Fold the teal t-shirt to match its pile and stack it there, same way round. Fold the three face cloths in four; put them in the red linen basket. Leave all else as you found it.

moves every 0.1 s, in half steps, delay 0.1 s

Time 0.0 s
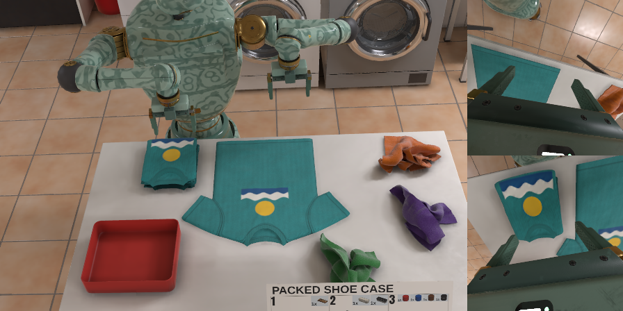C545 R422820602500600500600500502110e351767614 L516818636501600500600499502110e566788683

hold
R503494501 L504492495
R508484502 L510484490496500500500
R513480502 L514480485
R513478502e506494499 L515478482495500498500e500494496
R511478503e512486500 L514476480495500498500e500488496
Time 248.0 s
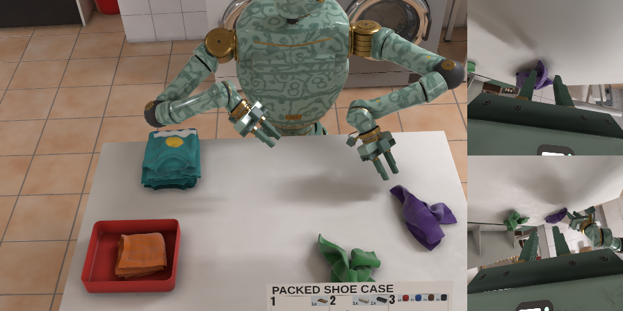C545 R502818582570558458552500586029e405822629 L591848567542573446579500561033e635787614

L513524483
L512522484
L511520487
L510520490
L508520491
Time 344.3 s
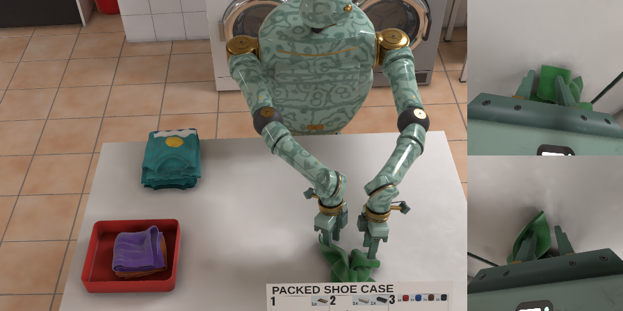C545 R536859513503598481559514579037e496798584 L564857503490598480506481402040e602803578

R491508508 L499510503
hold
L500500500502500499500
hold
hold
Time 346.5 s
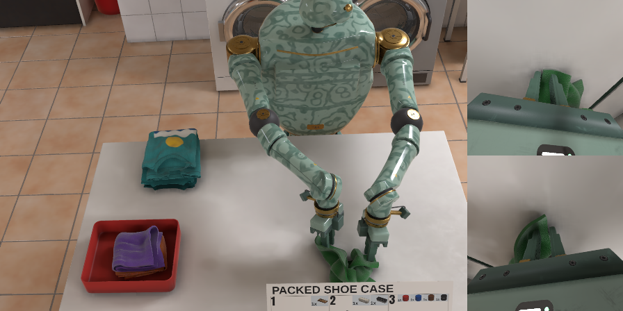C545 R534861513503598481560513579018e493799584 L564860502491598481506481402018e598803578

R495504496 L500502496
R498502497500500500496 L500500496500500500496
R495502496 L500500496
R497502495500500500496 L500500496500500500497
R498502497 L500500496
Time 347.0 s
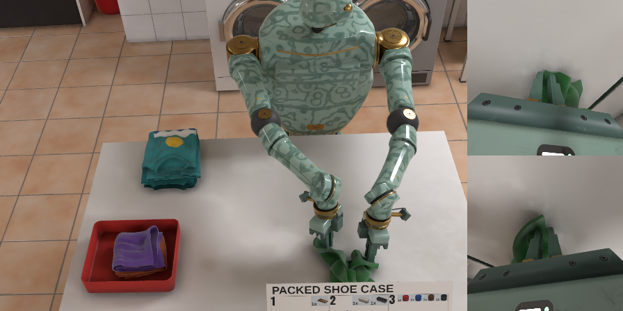C545 R533860512503598481560514579007e494799584 L564860500491598481506482402006e595802578

R498504497500500500497 L500500496499500498497
R496504498 L500500496
R497504499 L500502496500500500504
R497504499500500500504
R500504500 L500502500500500500497
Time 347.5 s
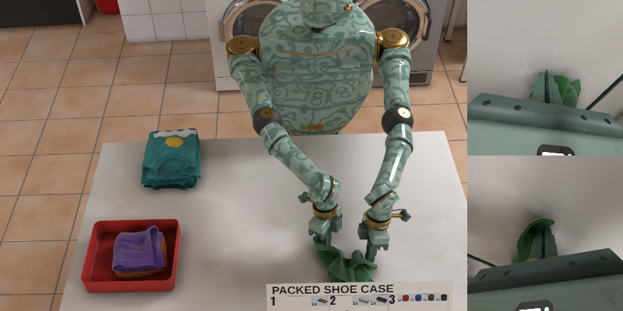C545 R532860511503598481560514579003e496799584 L564860499491598481506481402004e591801578

hold
L501500502500500500505
L500500500500500500504
hold
hold
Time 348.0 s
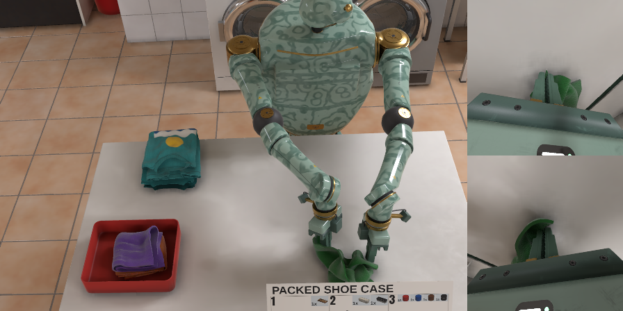C545 R532860511502598481559514579004e496799584 L564860499491598481506481402004e591801578

R500500500
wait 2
R501500502
hold
R501500502500500500509 L500500500500500500495
R502494503
R504486507499500498517
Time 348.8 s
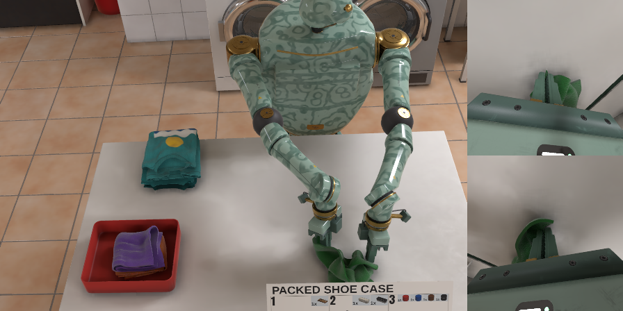C545 R532860511502598481559514579013e496799584 L564860499491598481506481402002e590801578

R504468507
R503452505500500500507
R501456502503498498500
R499472498509498495507
R497480495510498494500
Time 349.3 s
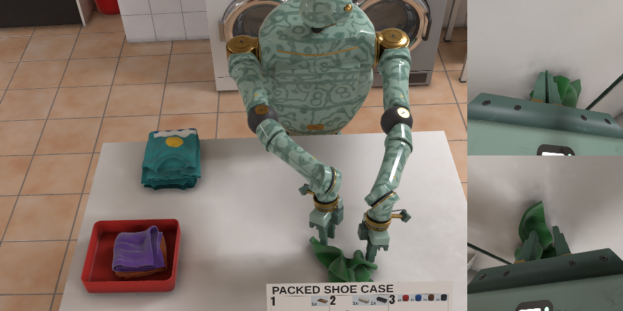C545 R533852512503598481559513579030e492795583 L564860499491598481506481402002e590801578

R498484497509498492500
R497488499
R498494501
hold
hold
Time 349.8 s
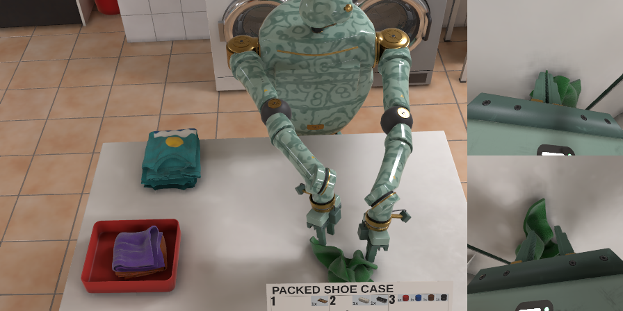C545 R532848511508599487559505581037e502792585 L564860499491598481506481402002e590801578

R497508499498510497500
R493516499496520493500
R489520501495522491500
R490522503496520493500
R491532500497514495500
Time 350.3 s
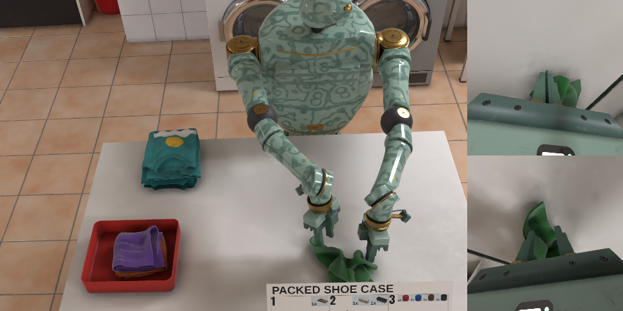C545 R531852511510598484568505573037e490795583 L564860499491598481506481402002e590801578

R491542500
R491534505
R491518508
R492510507
R493510508
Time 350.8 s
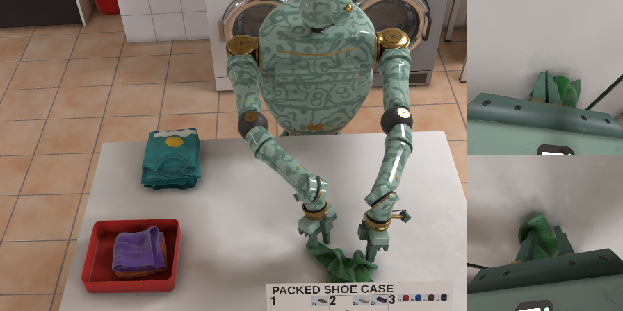C545 R529860511512598482572504569037e484800583 L564860499491598481506481402002e590801578

hold
R498506504
hold
hold
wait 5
R497506502503500501496
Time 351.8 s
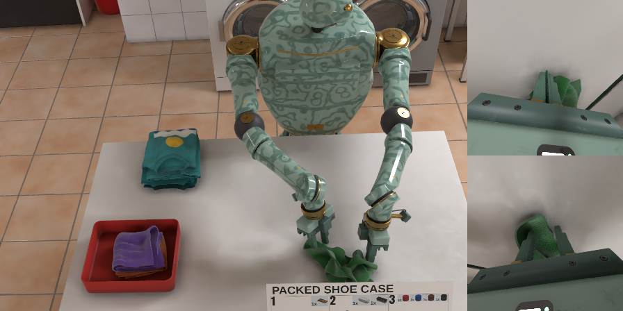C545 R528861512512598481572505569037e482801583 L564860499491598481506481402002e590801578

R496506500503500501492
R496506498
R496504498500500500489
R495504498
R496506498502500499494
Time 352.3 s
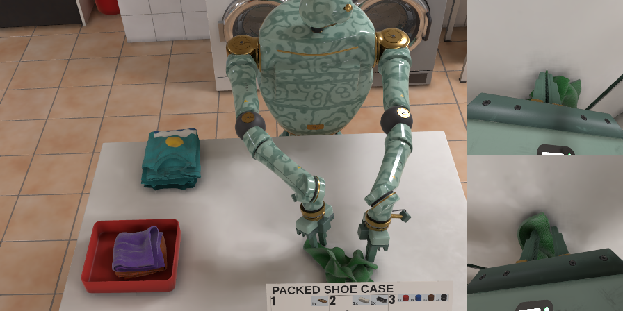C545 R527860512511598482572505569025e482801583 L564860499491598481506481402002e590801578

R496506498
R496506498500500500496
R496506498
R496506498500500500497
R496506498
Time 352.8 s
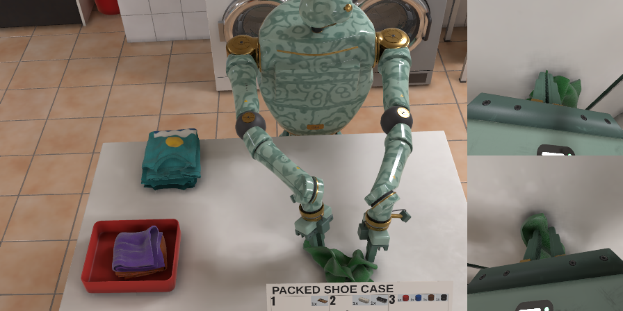C545 R526860511511598481572505569014e483801583 L564860499491598481506481402002e590801578

R496506498502500499496
R495506498
R496506498500500500497
R496506498
R497506499501500502497
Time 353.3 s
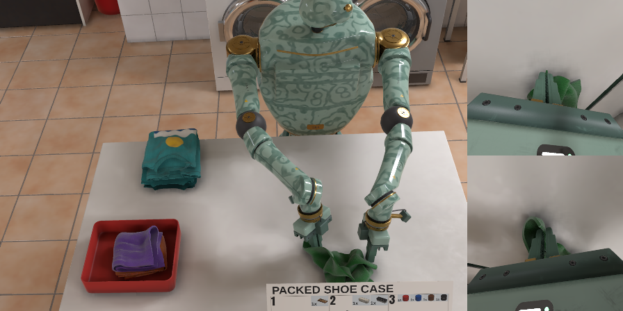C545 R526860510512598482572504569006e483801583 L564860499491598481506481402002e590801578

R496506498
R496506498500500500504
R496506498500500500495
hold
hold
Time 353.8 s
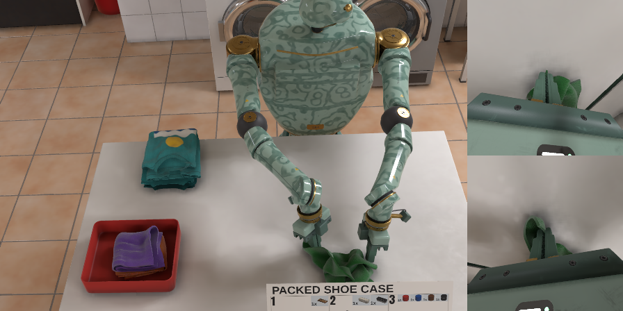C545 R525860510512598482572504569003e484800583 L564860499491598481506481402002e590801578

R497506499
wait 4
R496492505499496503500 L498486505498500501500
R495476507498492505500 L500472512496500500500
R496466509497490506500 L502466515496500500500
R497462511497490506500 L500464516496500500500
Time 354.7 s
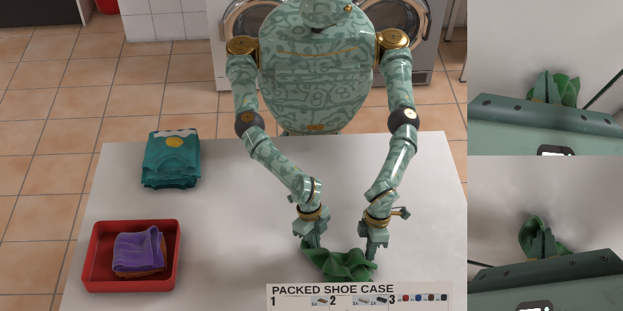C545 R525857510510598481569507572003e481798582 L564857500491597478506479402002e600802578

R491460512496486505500 L496460518
R485456513496484505500 L496458521498500501500
R482456517497484506500 L493454525498500501500
R482454517497482506500 L493454525497500499500
R482454517497482506500 L493454525497502499500
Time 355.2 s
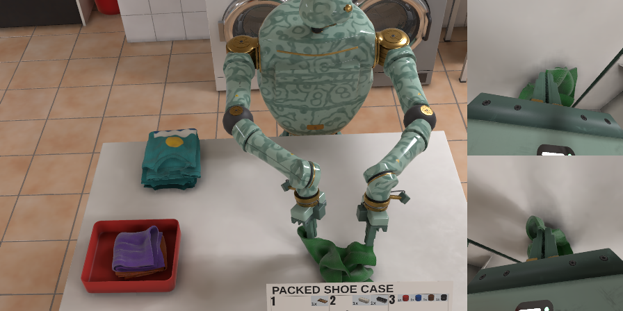C545 R521846514507598479558513580003e471791582 L562845505491596475506476403002e609799578

R481456515496482505500 L493456525
R483456514496482505500 L492456523
R484456516497482506500 L492454523497500499500
R484456516497484506500 L491454526
R481456515496484505500 L493454525497502499500
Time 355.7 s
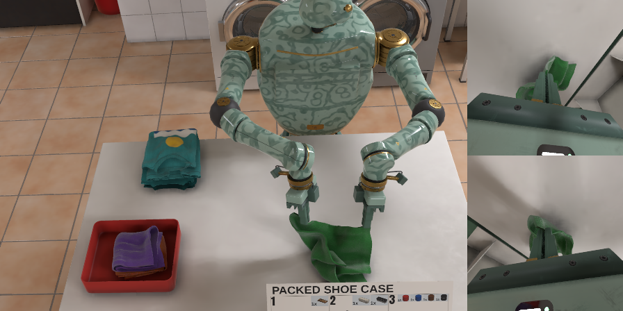C545 R517835517506597477544518588003e464785583 L561834511491596473505474404002e613795578

R479456519498484504500 L489456525
R477456520498486504500 L484456528500502500500
R475456521498486504500 L482454529
R476456523498486505500 L482454529
R476454523498486504500 L482454529502502499500
